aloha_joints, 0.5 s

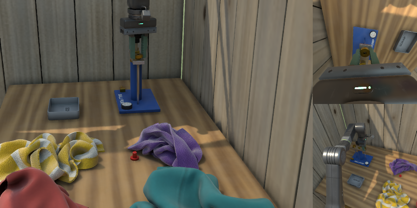R joints -16 52 43 0 85 91, 717 115 192, 0 0 -100, -97 -24 0, 27. Torso joints 411. Base. Camera 549 -1298 575, 15 92 -37, 99 -16 2
[-0.271, 0.906, 0.748, -0.003, 1.489, 1.595, 0.25, 0.411, 0.000, 0.000, 0.000]

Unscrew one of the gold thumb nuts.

[-0.271, 0.904, 0.751, -0.004, 1.487, 0.993, 0.38, 0.411, 0.000, 0.000, 0.000]
